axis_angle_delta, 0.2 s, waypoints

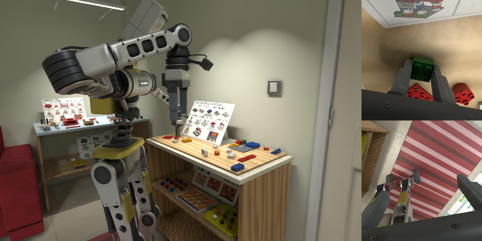R 350 -330 351, 0 0 -100, 0 -100 0, 110. L 109 649 32, 0 0 -100, 48 -88 0, 30. Base. Camera 489 -930 442, -22 96 -18, 98 22 -2

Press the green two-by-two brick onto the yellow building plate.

right position: 0.0 0.0 0.0
left position: 0.3 -0.5 2.0; rotation: 0.00 0.00 1.00 0.5; gripper: 2.0
base: 0.0 0.0 0.0
